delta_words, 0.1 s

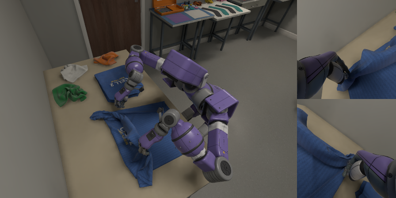R -152 833 717, -2 100 -2, -88 -3 -48, 0, tips 11 58 117, 20 43 120, 4 61 127, -11 47 119. L 2 769 396, -2 100 -2, 88 3 48, 0, tips 11 -49 120, 19 -58 125, 3 -57 126, -12 -51 122. Base. Camera 1697, 1 73 69, 100 -2 0

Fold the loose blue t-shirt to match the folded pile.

R up 1 tipaway 0t508517488i499492495m500484493r500500500 L right 0t509474484i500522490m502512494r500500500 B494500500
